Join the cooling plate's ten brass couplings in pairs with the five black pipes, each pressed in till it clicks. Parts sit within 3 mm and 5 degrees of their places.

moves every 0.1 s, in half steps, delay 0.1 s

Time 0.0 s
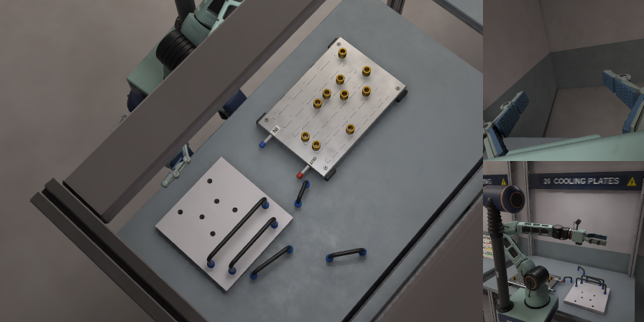C571 R423884383442508419419489557138e496880522

hold
B495499500
B483497500
B468495500
B455493500
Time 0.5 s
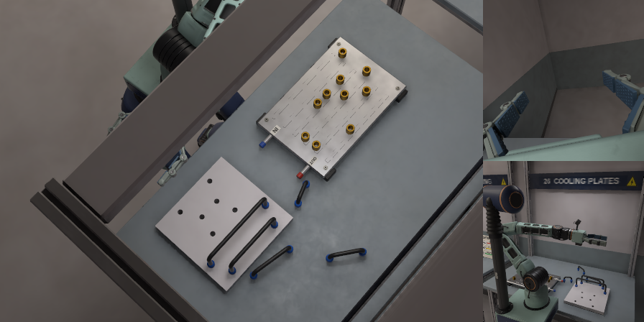C571 R418884386442508419419489557138e490880525

B448492501
B448492501
B452493500
B461494500
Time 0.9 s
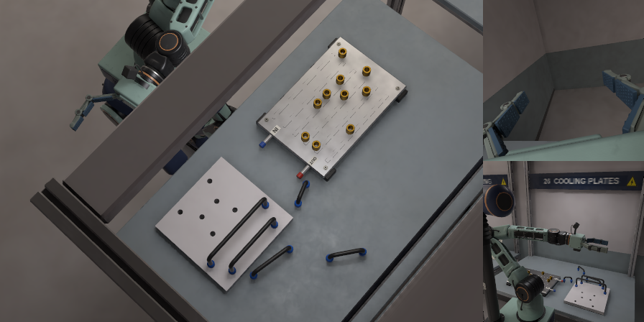C571 R398884398442508419418489557138e470880536

B476496500
hold
hold
hold
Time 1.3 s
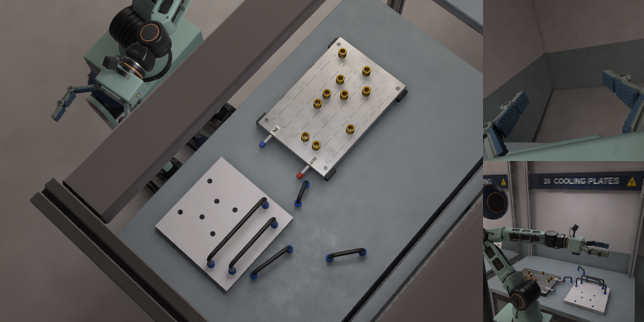C571 R393884400442508419418489557138e465880539

hold
hold
hold
hold
R501502498502500501500
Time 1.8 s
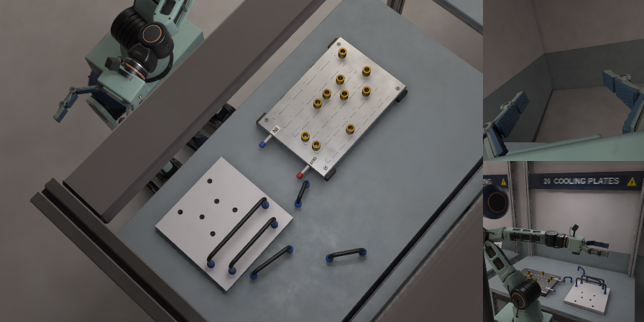C571 R393884400442508419418489557138e465880539

R502508494505498503500
R505514489509496504500
R508522484514496507500
R512528479519494511500
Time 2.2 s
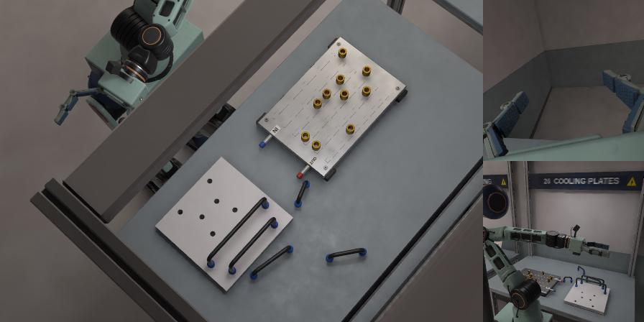C571 R394887398444512418418482554138e463877538

R514534476523492513500e481472485
R518542474526488515500e478470483
R523548470529484518500e470462480
R530556467534482518500e461456476
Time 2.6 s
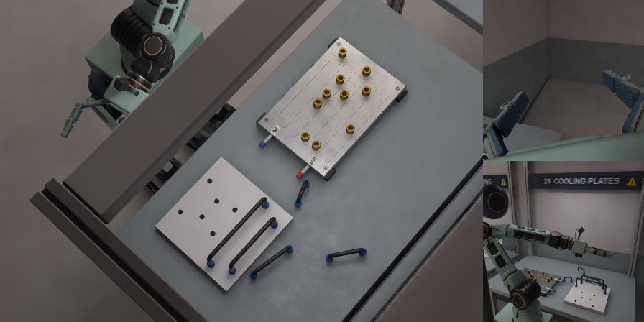C571 R398896392448521417417463542138e458870534

R535560466535480519500
R544566464537476523500
R549572468541470525500e447452461
R556576471541466525500e444454457
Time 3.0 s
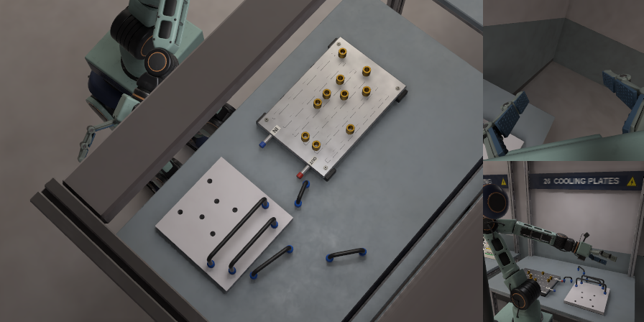C571 R407910385458537417421440514138e448860527

R564578473540462527500e440454449
R572582476540458530500e435454443
R577580483540456527500e432458437
R587564482532458517500e427462433
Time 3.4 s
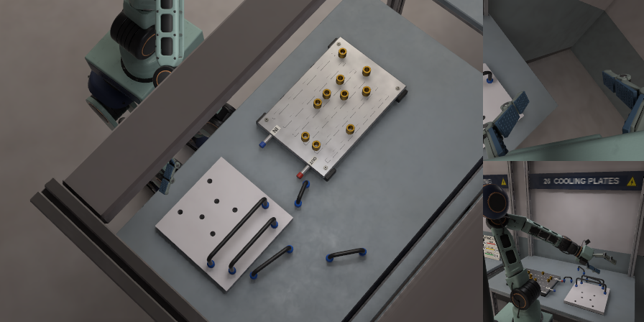C571 R422927380472553420438426472138e436851515

R595524470516476494500e422468433
R598480456501500470500e421474427
R594456448494518452500e428482422
R592452447493526447500e438488414
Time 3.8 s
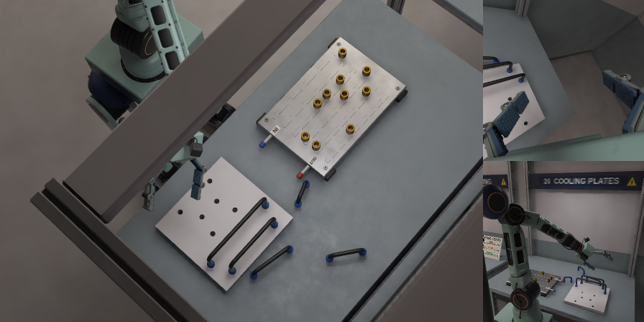C571 R442926372485560422428439467138e420845498

R590460450497530447500
R584472455499532451500
R580484460501532452500e479514403
R576494463503534453500e498520407
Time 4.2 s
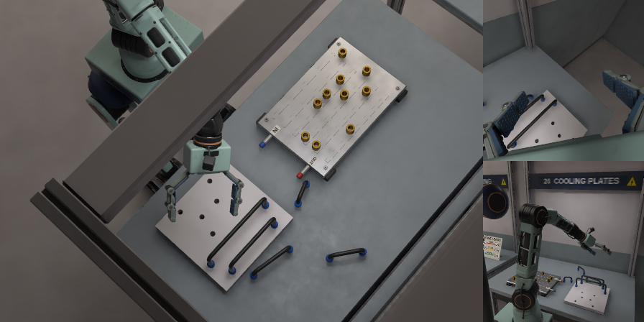C571 R461919362490565425405472488138e411847476

R575504469505536457500
R571516474507540461500
R568528479508540467500
R566538485508540471500e539546415
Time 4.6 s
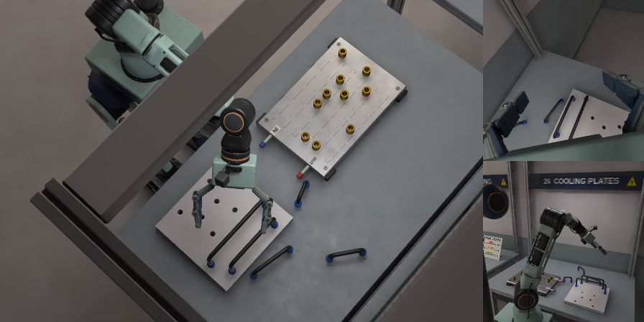C571 R476922356489572432401500516138e416854455

R562544491508540474500e544550421
R557548498507540478500e548550433
R553552504505538482500e554550445
R549554509505536486500e556550453
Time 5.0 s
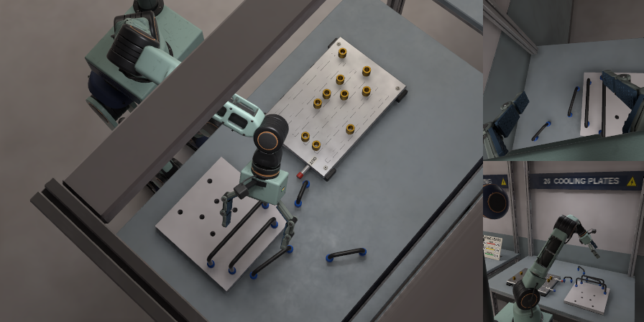C571 R489933355482578441412515546138e427865440

R544554513504534491500e556550461
R538552516505532493500e556548468
R534548518503528495500e550546476
R530544520502526497500e547542481
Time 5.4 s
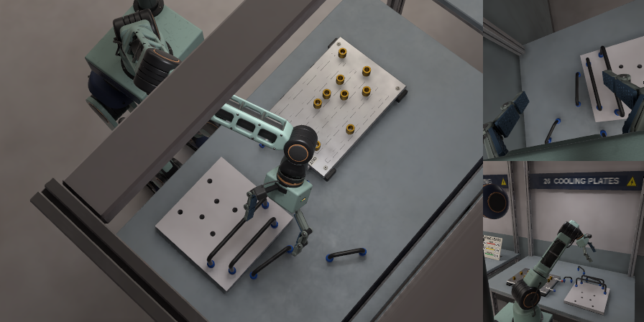C571 R498944359473582449428517567138e439876433

R525540520500522500500e542538488
R519534518500518500500e534532492
R516528516500516500500e528528495
R511520512500512500500e522520496
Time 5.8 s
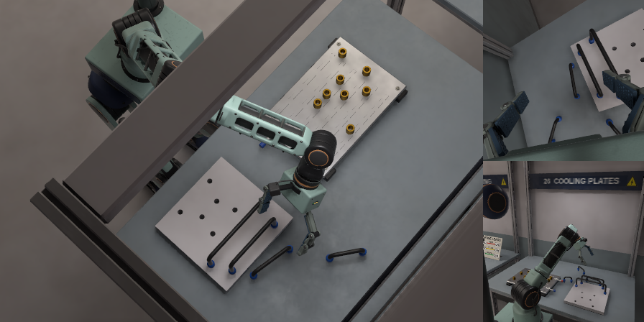C571 R502952363466582454439517577138e447883431

R509514508500508500500e514514497
R504508505
hold
R500500500500500500500
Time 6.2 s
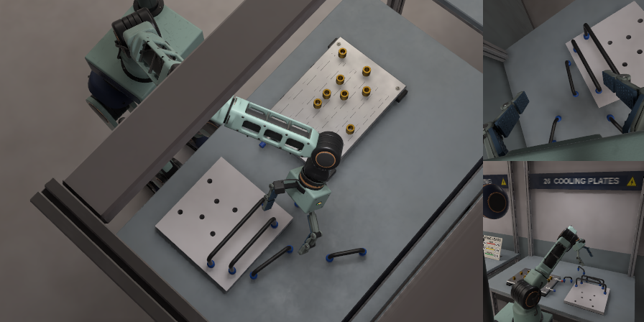C571 R503954364464582456442517579138e449885430

hold
hold
R497516498500500500472
R495534494500500500460
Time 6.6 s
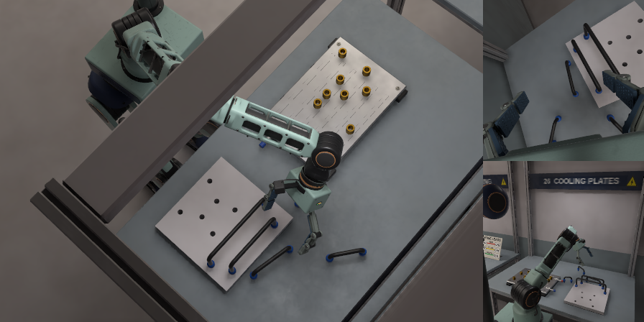C571 R503955364464582456442518579138e449885430

R492562490500500500460
R491584489500500500460
R489596488500500500460
R491590489500500500460
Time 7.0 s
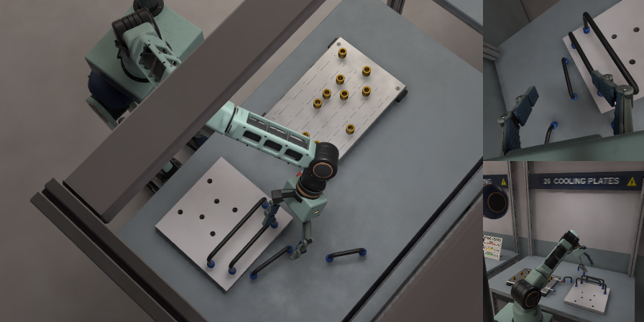C571 R501971361464582456442517579092e449891426

R495568494498500499460
R497546498498500499463
R498520499
hold
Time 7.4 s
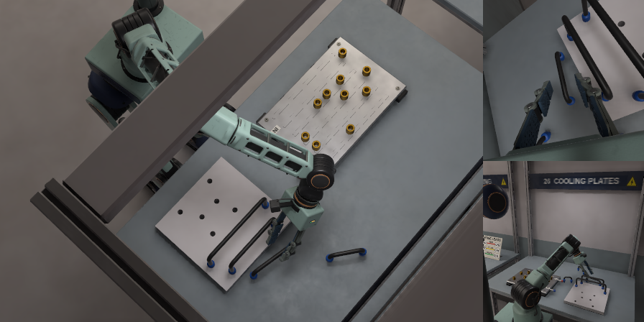C571 R500982360464582455442518579040e450895424

hold
R500500500
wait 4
R494508491500500500496
R487518484500500500490
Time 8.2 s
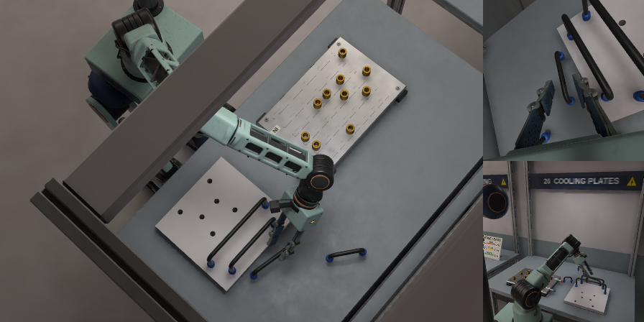C571 R500983360464582455442518579040e450895424

R480528476
R479534474
R482530476
R490520486
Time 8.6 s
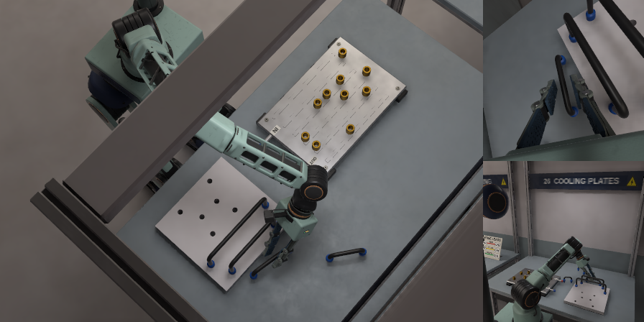C571 R496989354464582455442518580030e448899421

R496510495
R498504499
hold
R500500500500502500470
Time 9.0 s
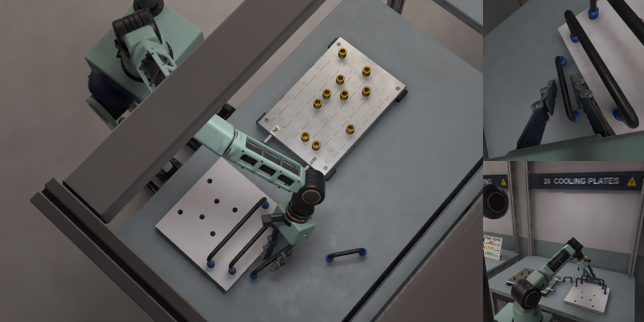C571 R495990354464582455442518579030e448899421

hold
hold
hold
hold
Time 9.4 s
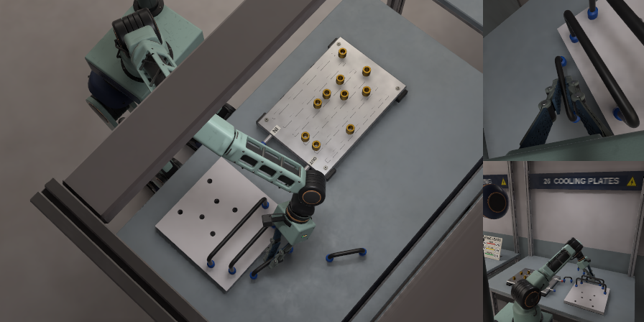C571 R495990354464582455443518580010e448900421

hold
hold
hold
R500490500
R499480502e491494499
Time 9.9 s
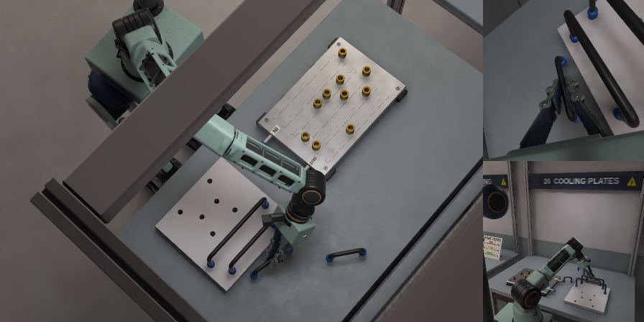C571 R495990354464582455443518580009e448899421

R503464507500496500500
R508452513500492500500
R519444532503484499500
R528450551506476499500
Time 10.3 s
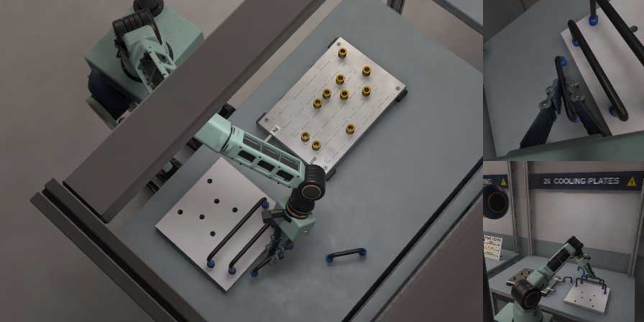C571 R497982356466582454439518577009e445893423

R535456562506470499500
R539464568506466499500
R538470572506464499500
R540474573506464499500
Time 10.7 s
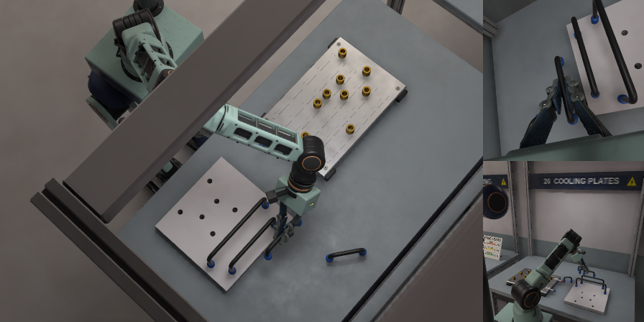C571 R504973370478584450423517561009e441881429

R540476573506464499500e479466520
R538480572506464499500e480472515
R534484571504464501500
R535486572503464499500
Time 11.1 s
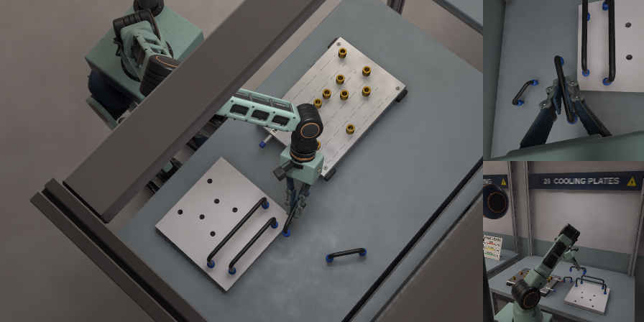C571 R513968386493585448409516538009e437874433

R534488574503464499500
R533490573503464499500
R533490573504464498500e487484513
R534490574503464499500e486486510
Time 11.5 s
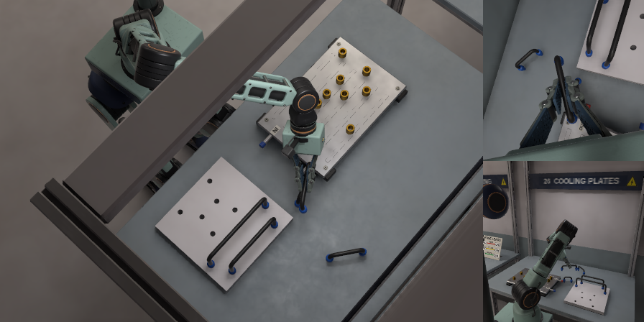C571 R520965402507586449402515512009e434869438

R531492575501462498500e489486512
R531494575501462498500e491486513
R530494574501464498500e492490512
R530496574499464497500e496492509
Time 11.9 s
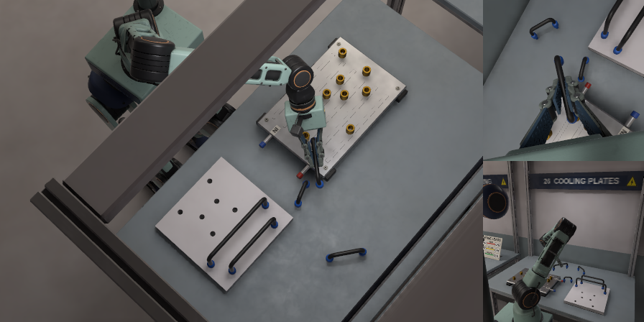C571 R527964418522586453403516485009e433866441

R529498575499464497500e497492508
R527500577498464499500e498494506
R527504574498464499500e502498504
R527506574498464496500e504500501
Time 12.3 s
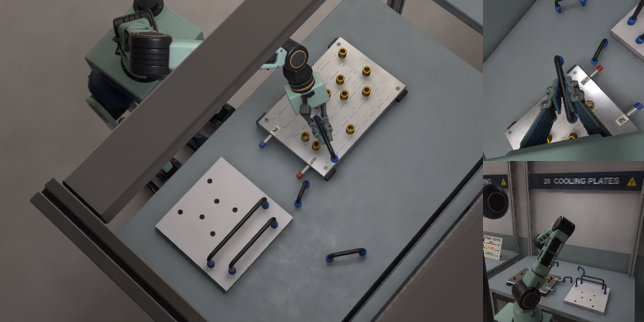C571 R533964435535585460411517458009e433865442

R527510574498462496500
R523518573498464496500
R521524568498468496500
R517526557498472496500
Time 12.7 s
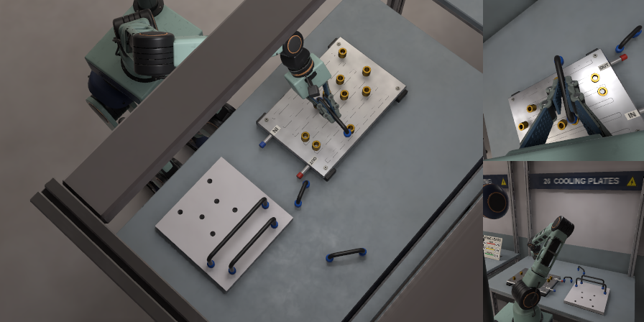C571 R538966450546583469425518436009e436866442

R511524537498480499500
R505518518500490500500
R502510508
hold
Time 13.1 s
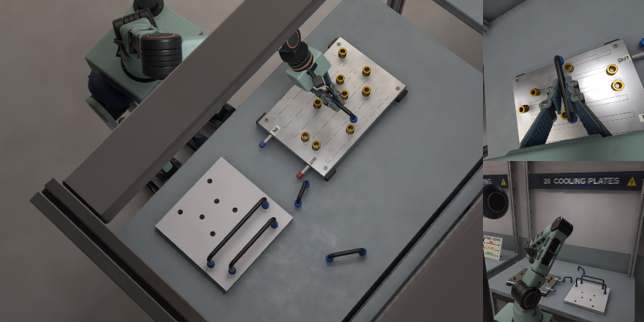C571 R541971458551582474434517427009e439868442

hold
hold
hold
R501506498494500505500
R501512496489500512500
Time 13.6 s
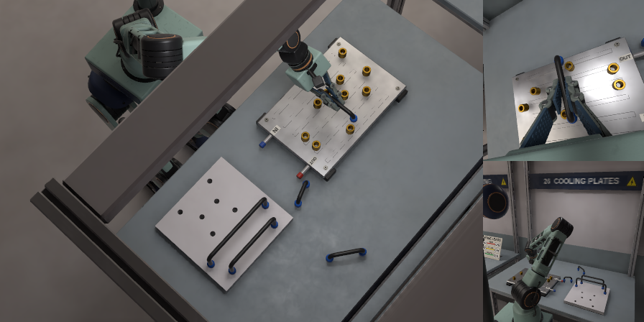C571 R540972457549582473434515427009e440868442

R501520496488500518500
R499524494485500521500
R501530496488500514500e541522504
R499530497494500505500e527520496
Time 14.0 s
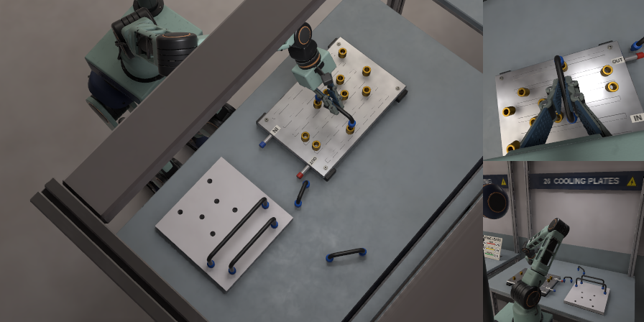C571 R541977456539585465433500426009e449871444

R498528499
R500524500
R500520500
R500512500
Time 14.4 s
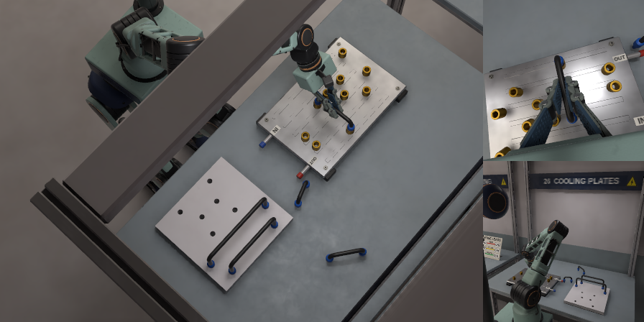C571 R540981456539585464433499426009e451874443

hold
hold
R500504500
R500496500
hold
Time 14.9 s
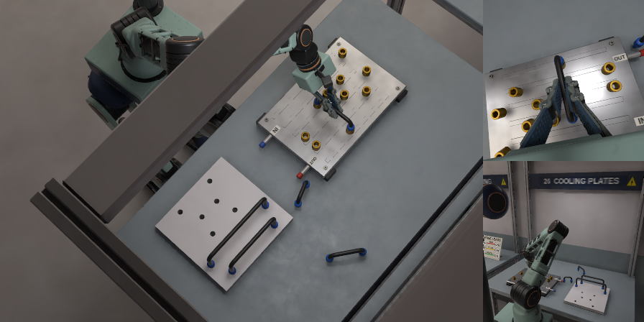C571 R540981456539585464433499426009e451873443

hold
hold
R500498500501500503518
R500500500
hold
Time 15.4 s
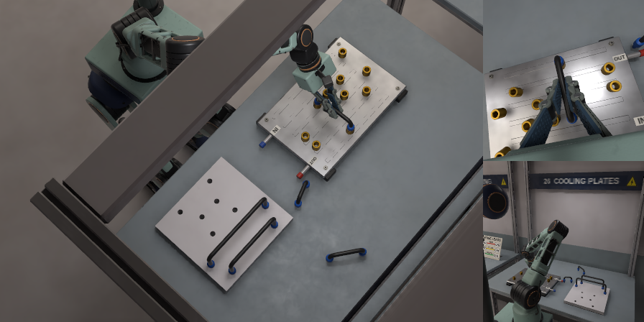C571 R540981456538585464433499426018e451873443

R500502500500500500500
hold
hold
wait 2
R495490504
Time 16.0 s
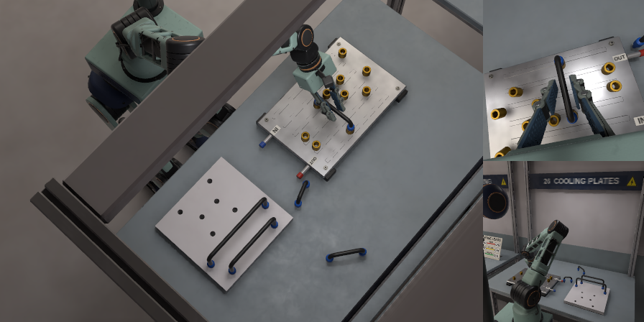C571 R540981456538585464433499426027e451874443

R490478508
R487462505497498501500
R488454497495496504505
R493452468490490508500e470484501
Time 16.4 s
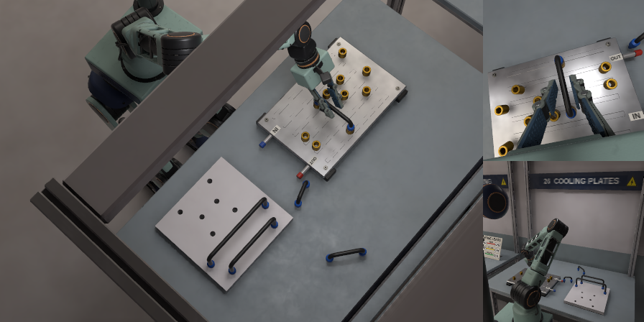C571 R538975457538585463434498425027e447869446

R504458437485484511500
R510470410482482516500
R514482401480480518507
R514490394479478520500
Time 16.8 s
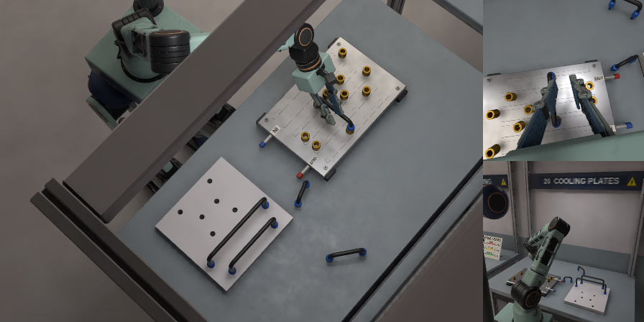C571 R539967443534584458443483419034e443869443

R513498388478476521503
R513504393478478521500e508530471
R512510394478478521500
R510512393480478523500
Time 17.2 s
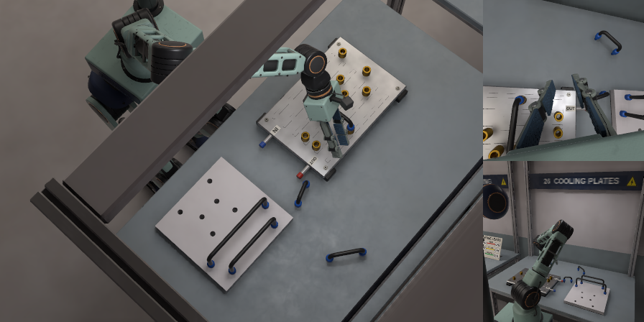C571 R542967419528582450462462416037e444875437

R508514392481478524503
R507518394484480523500
R506522392483480525500
R503528396483480525500
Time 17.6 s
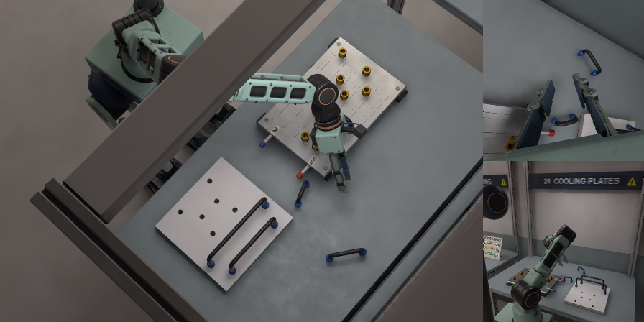C571 R544971395521580444484447417040e448883432

R504534399486482524500
R502540405487482523500
R500542415488484521500
R500534440492488516500
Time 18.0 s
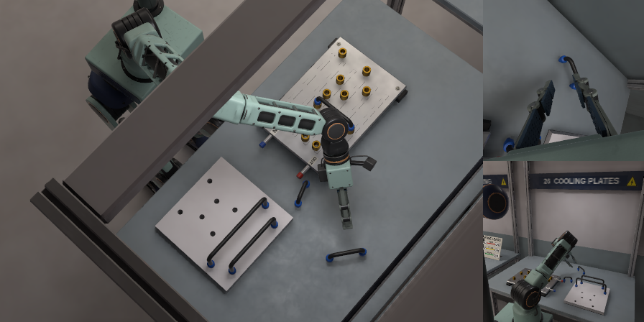C571 R544979374514578439506438422040e454894427

R503524461493492510500
R502512482497496505500
hold
hold
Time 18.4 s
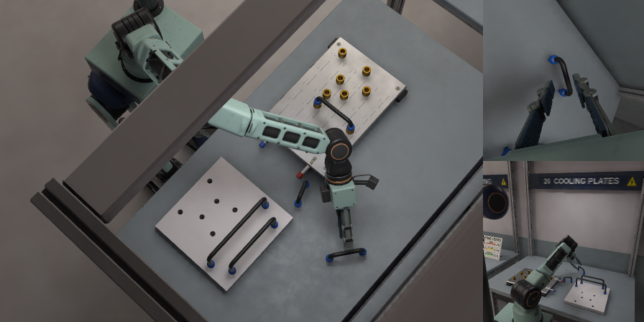C571 R544983366511577437514436424040e456898427

hold
hold
R501508491500500500496
R502516479500502500490
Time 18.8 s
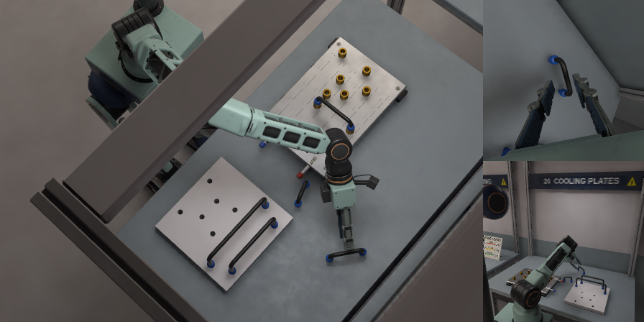C571 R544983366511577437514436425038e456898426

R501528470e506532487
R504532466
R503528471
R504518481498500499500
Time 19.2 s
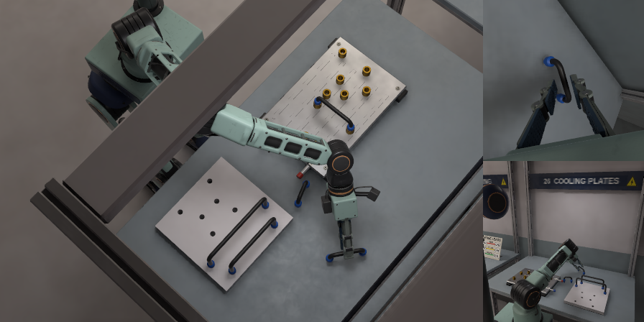C571 R545989359511577437514436424030e458905424

R501508491
hold
hold
R500500500500500500470
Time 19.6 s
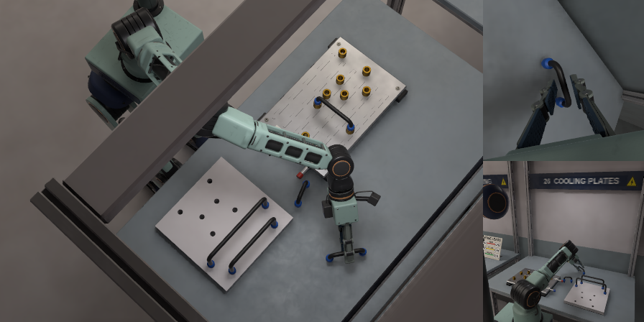C571 R545990358511577437513436425030e458906424

hold
hold
hold
hold
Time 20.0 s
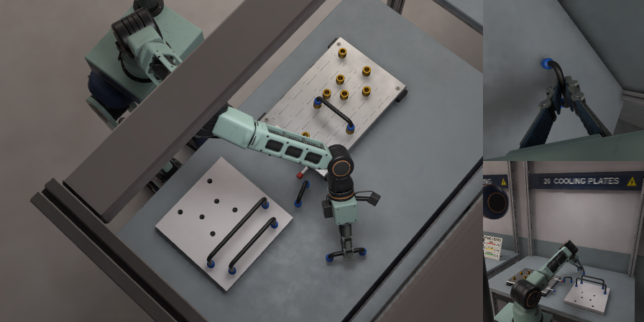C571 R545990358511577437513436425010e458906424

hold
hold
hold
R498492499
R500480500
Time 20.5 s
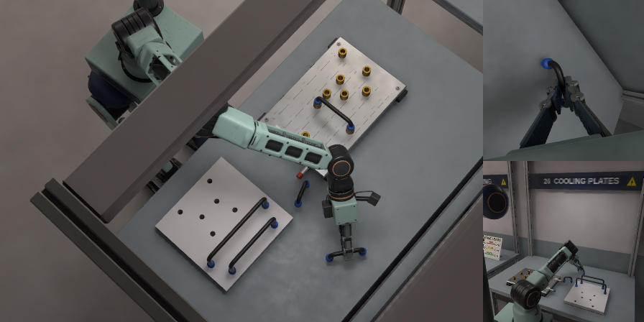C571 R545990358511577437513436425009e458906424

R502462508500496500500
R505448518502492501500
R508442537505484503500
R514444558507474505500
